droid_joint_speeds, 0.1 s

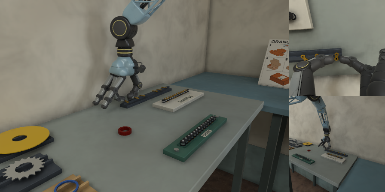R joints 22 60 31 85 -38 46 -63, 825 -24 891, 0 0 -100, 5 100 0, 13, tips 0 -20 158, 30 124 157, 0 17 160, -30 122 159. Torso joints 605. Camera 221 524 1159, 65 -70 -30, -74 -68 0

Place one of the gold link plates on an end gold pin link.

[-0.01, 0.02, -0.02, 0.00, -0.01, -0.02, 0.00, 0.96, 0.000, 0.030, 0.000, 0.000, 0.000, 0.000, 0.000, -0.030, 0.000, 0.000, 0.000, 0.000, 0.000]
